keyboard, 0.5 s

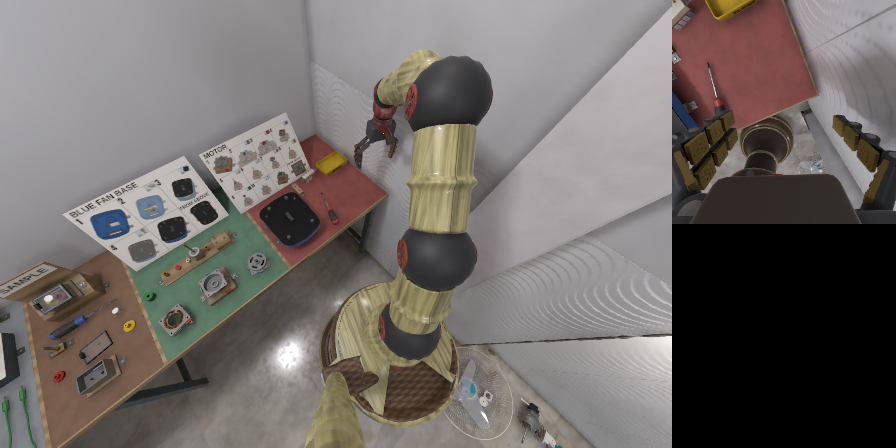R 157 667 678, 0 100 0, 95 0 32, 128. Camera 1705, 0 87 50, 100 0 0

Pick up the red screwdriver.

> a72 f66 s56 x64
